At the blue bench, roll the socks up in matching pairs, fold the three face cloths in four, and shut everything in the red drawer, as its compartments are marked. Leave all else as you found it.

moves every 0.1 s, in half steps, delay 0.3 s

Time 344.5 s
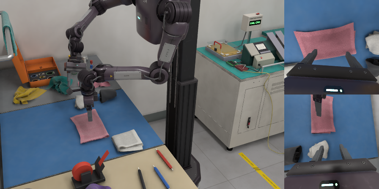C530 R409705628496587451412474459052e436621729 L436723585498600506476493597096e523666592

hold
L504498500502500501508e509502500
L504508502498490499500e504502495
L505522503493478497500
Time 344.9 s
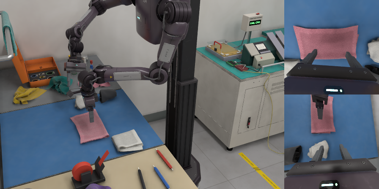C530 R409705628496587451412474459052e436621729 L436725585499600504469496595096e524666591

L506536505495480497500
L506546505
L506546505
L505536503
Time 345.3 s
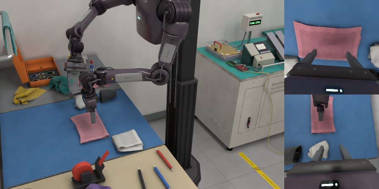C530 R409705628497587451412474459052e436621729 L436729586500600500458500591104e525666591

L506522501
L508508502
L514502504
L519502507
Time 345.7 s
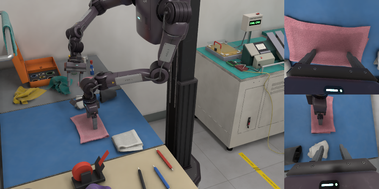C530 R409705628496587451412474459052e436621729 L437737587500600501458499591104e524666594

L523502507
L527502508
L524502509
L523502508
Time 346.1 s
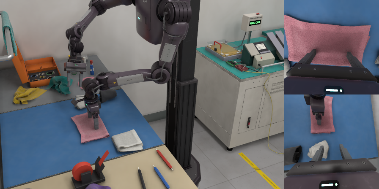C530 R409705628497587451412474459052e436621729 L439737588499600500458499591104e527667594

L519502507
L515502505
hold
hold
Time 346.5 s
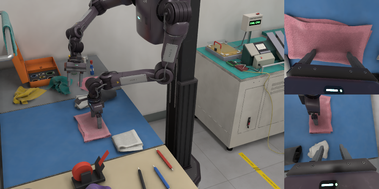C530 R409705628496587451412474459052e436621729 L443737590499600500458499591104e531667594

hold
L505490503501500498494
L503476504501500498490
L496468505500500500490
L488470512498500499466
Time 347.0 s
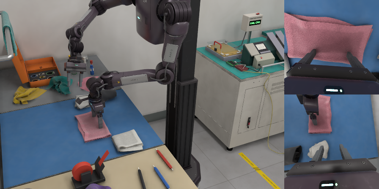C530 R409705628496587451412474459052e436621729 L443737590500600500458500591104e531667594

L467478533493500497500
L452486550489500495500
L465492537493500497500
Le490498493
